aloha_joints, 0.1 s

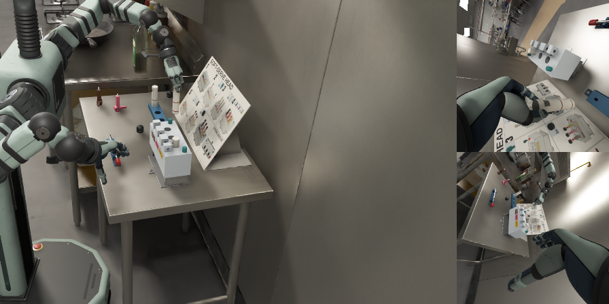R joints 126 102 95 110 85 -43 -137, 344 -382 1133, 33 16 -93, 31 91 27, 81, tips 13 -10 103, 18 89 104, 3 90 105, -11 90 102. L joints 133 57 55 109 42 -21 -110, 507 208 1077, 29 8 -95, -25 97 0, 12, tips 13 -20 105, 13 -52 106, 6 -37 53, -8 -35 47. Torso joints 763. Base. Camera 501 -1496 1954, 11 82 -56, 99 -6 10
[2.313, 0.998, 0.965, 1.897, 0.736, -0.366, -1.912, 0.14, 0.013, -0.020, 0.105, 0.013, -0.052, 0.106, 0.006, -0.037, 0.053, -0.008, -0.035, 0.047, 2.195, 1.774, 1.660, 1.928, 1.477, -0.758, -2.398, 1.00, 0.013, -0.010, 0.103, 0.018, 0.089, 0.104, 0.003, 0.090, 0.105, -0.011, 0.090, 0.102, 0.763, 0.000, 0.000, 0.000]

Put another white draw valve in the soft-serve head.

[2.322, 0.853, 1.019, 1.846, 0.740, -0.333, -1.731, 0.00, 0.014, -0.039, 0.100, 0.016, -0.034, 0.099, 0.006, -0.038, 0.052, -0.008, -0.036, 0.046, 2.196, 1.774, 1.660, 1.927, 1.478, -0.759, -2.398, 1.00, 0.013, -0.010, 0.103, 0.018, 0.089, 0.104, 0.003, 0.090, 0.105, -0.011, 0.090, 0.102, 0.763, 0.000, 0.000, 0.000]
